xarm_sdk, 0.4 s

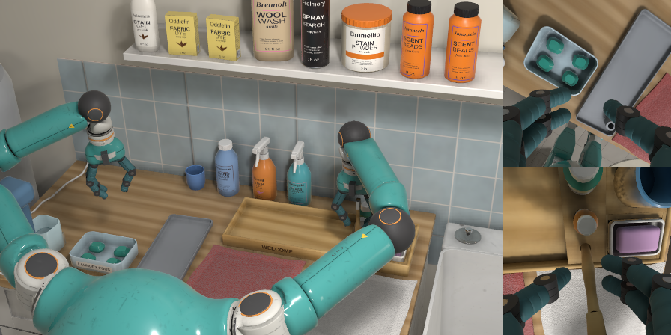R 591 -307 119, -2 -6 -100, 0 -100 6, 29, tips 0 -25 145, 12 22 147, -12 22 147. L 430 253 228, 10 1 -100, 49 -87 4, 31, tips 0 25 145, 12 -23 146, -12 -24 147. Base. Camera -925 -591 1258, 79 29 -54, 31 -95 -5
right.set_servo_cartesian([591.3, -306.6, 118.6, 176.5, 1.2, -0.1])
right.set_gripper_position(198)
right.move_thumb(0.0, -24.7, 145.3)
right.move_index(11.5, 21.7, 146.6)
right.move_middle(-11.5, 22.0, 147.1)
left.set_servo_cartesian([430.4, 252.5, 228.2, 177.5, -5.1, 29.6])
left.set_gripper_position(210)
left.move_thumb(0.0, 24.7, 145.5)
left.move_index(11.5, -23.5, 146.5)
left.move_middle(-11.5, -23.7, 146.6)
base.move(0.0, 0.0, 0.0)

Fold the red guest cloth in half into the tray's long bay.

right.set_servo_cartesian([545.5, -307.0, 149.0, 176.5, 1.1, 0.1])
right.set_gripper_position(308)
right.move_thumb(0.0, -31.9, 145.2)
right.move_index(11.5, 31.4, 146.5)
right.move_middle(-11.5, 31.5, 146.0)
left.set_servo_cartesian([426.2, 170.2, 185.7, 177.0, -2.2, 51.8])
left.set_gripper_position(214)
left.move_thumb(0.0, 25.0, 145.6)
left.move_index(11.5, -23.8, 146.6)
left.move_middle(-11.5, -24.2, 146.5)
